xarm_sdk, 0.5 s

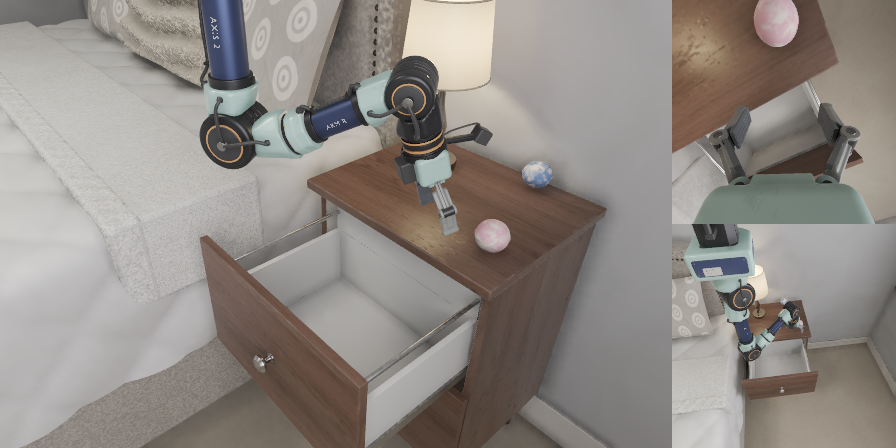R 200 -261 836, 25 -13 -96, -45 -90 1, 85. Base. Camera -398 -702 1309, 53 63 -56, 76 -65 0
arm.set_servo_cartesian([200.2, -261.3, 836.2, 179.6, -16.1, -26.3])
arm.set_gripper_position(752)
base.move(0.0, 0.0, 0.0)

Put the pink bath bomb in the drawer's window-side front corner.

arm.set_servo_cartesian([284.9, -295.5, 837.9, 180.0, -19.9, -30.2])
arm.set_gripper_position(778)
base.move(0.0, -0.1, 0.0)
